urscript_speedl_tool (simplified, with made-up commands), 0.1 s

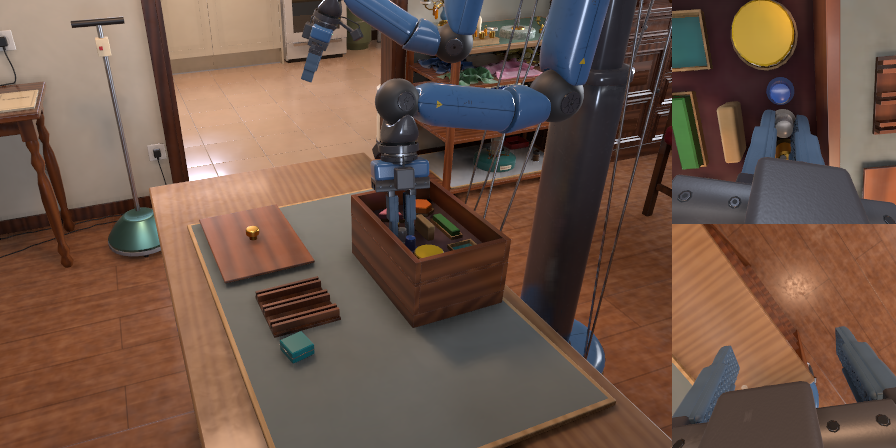R -76 414 1538, -34 94 3, 9 0 100, 94. L 106 531 911, 4 96 -27, -99 1 -13, 18. Base. Camera 1436, -1 50 87, 100 2 0

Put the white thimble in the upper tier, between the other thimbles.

right: speedl(in_tool([0.000, 0.000, 0.000, 0.00, 0.00, 0.00]), a=5)
right: rq_move(0)
left: speedl(in_tool([0.001, 0.000, -0.004, 0.00, 0.00, 0.00]), a=5)
left: rq_move(180)
set_base([0.000, 0.000, 0.00])
